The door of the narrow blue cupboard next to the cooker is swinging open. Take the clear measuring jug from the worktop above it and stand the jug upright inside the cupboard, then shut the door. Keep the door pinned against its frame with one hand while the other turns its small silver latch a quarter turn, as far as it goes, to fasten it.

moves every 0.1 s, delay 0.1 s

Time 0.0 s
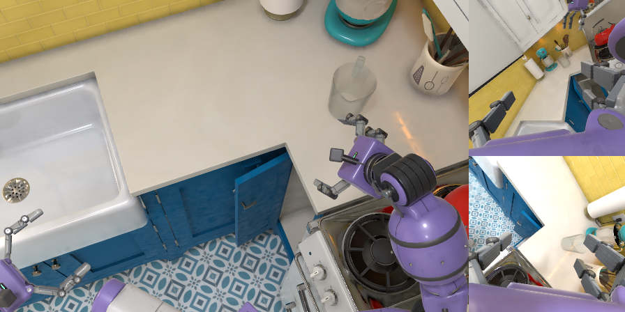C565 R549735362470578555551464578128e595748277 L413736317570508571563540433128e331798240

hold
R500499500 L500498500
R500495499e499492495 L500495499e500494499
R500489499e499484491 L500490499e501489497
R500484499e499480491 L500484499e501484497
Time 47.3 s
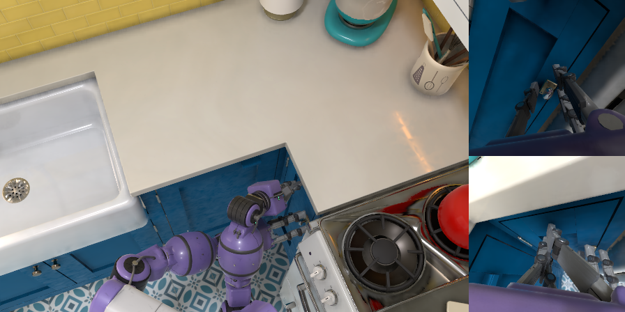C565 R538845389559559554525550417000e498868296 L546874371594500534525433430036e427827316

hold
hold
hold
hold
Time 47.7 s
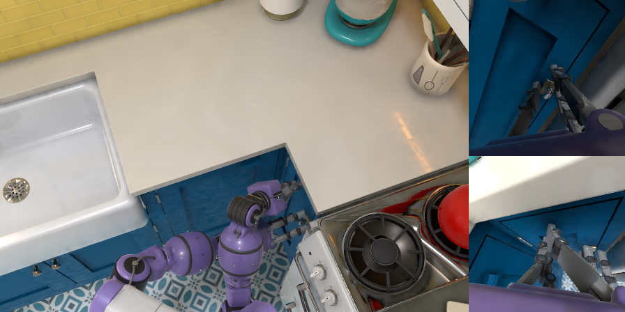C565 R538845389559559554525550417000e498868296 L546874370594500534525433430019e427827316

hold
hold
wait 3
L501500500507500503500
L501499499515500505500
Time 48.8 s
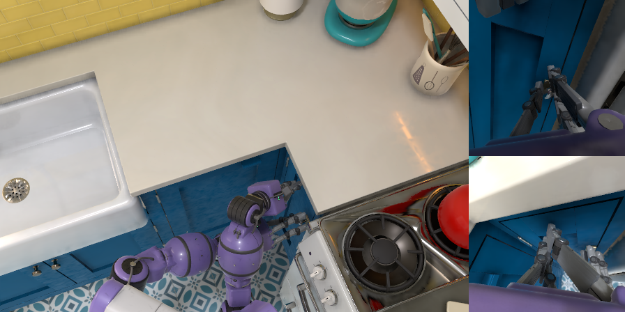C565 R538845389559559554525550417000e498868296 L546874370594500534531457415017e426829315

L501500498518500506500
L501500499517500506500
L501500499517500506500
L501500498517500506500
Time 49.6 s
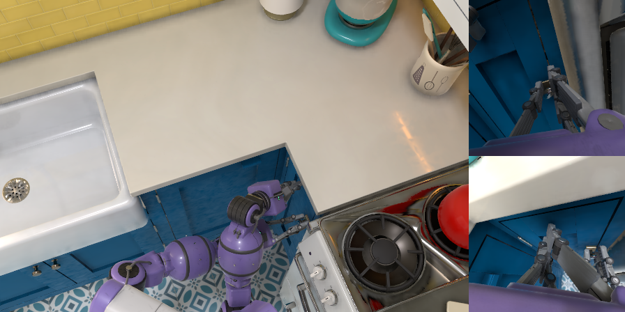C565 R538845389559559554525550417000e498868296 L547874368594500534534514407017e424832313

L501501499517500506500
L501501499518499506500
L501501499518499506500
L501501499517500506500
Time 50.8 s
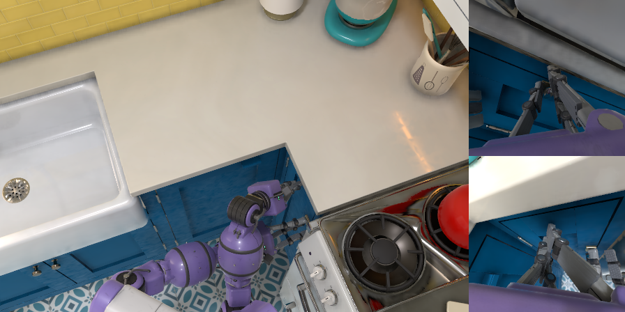C565 R538845389559559554525550417000e498868296 L548875366594500535520582447017e423839308

hold
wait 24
L500500500500500500516
hold
hold
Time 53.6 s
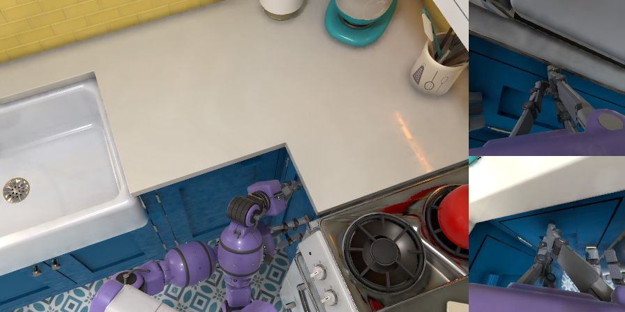C565 R538845389559559554525550417000e498868296 L548875366594500535519583447017e423839308

hold
hold
hold
R504500502 L500501500
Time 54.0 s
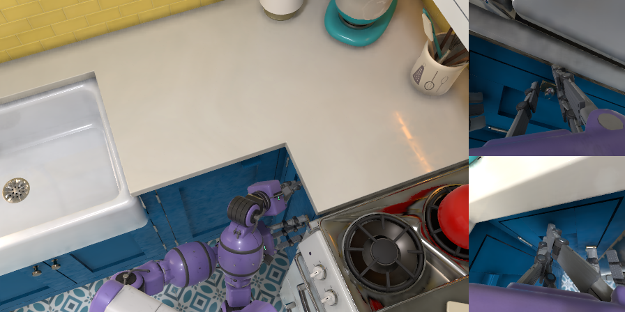C565 R538845389559559554525550417000e498868296 L548875366594500535519583448033e423839308

R499499500 L494501498
R491498497500500500540 L486501495
R480496493 L477500492
R473493491 L470499490
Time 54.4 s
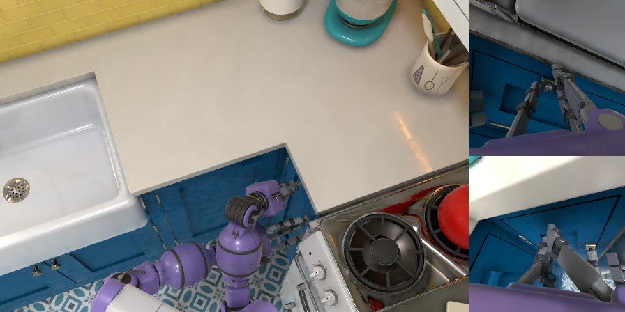C565 R534844387559559554525550417000e496868295 L542875364594500535519583447033e416841306

R473491491 L466500488
R475492491 L466500488e463505489
R480493493 L467500488e466503489
R486496496 L470500489
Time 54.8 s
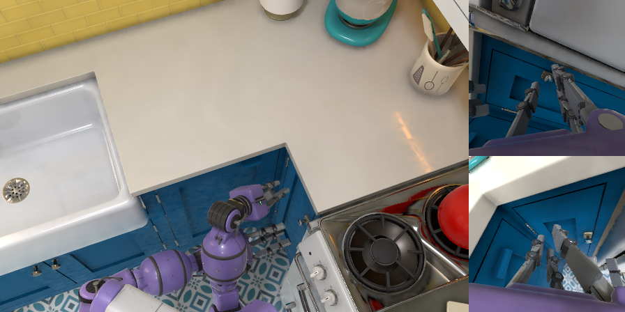C565 R524841383559559555526551418022e491867294 L529875359594501535519583447033e404842303

R494498498 L477500492
L485500495
R500500500 L493500498
hold
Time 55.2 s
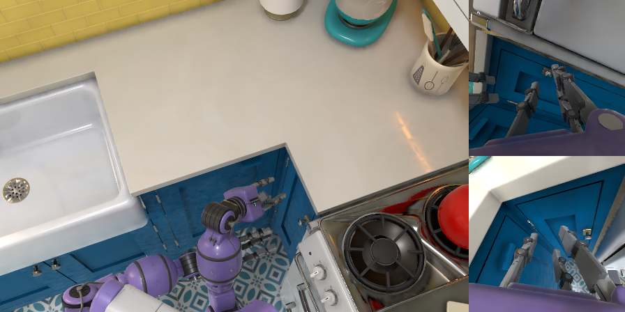C565 R522840383559559554525550417040e489867293 L520875356594500535519583447033e393842299

hold
hold
hold
hold
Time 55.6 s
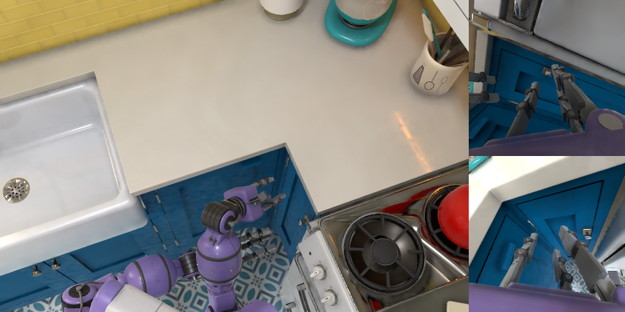C565 R522840383559559554525550417040e489867293 L520875356594500535519583447033e393842299

hold
hold
hold
hold
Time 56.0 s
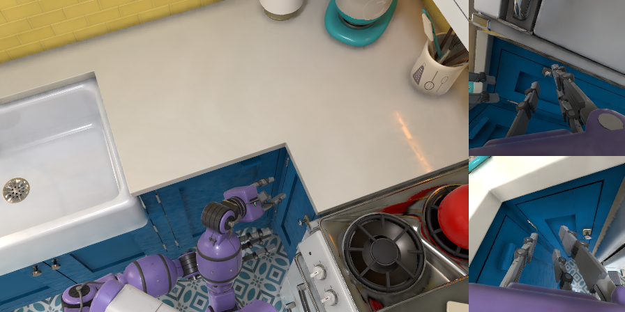C565 R522840383559559554525550417040e489867293 L520875356594500535519583447033e393842299

done
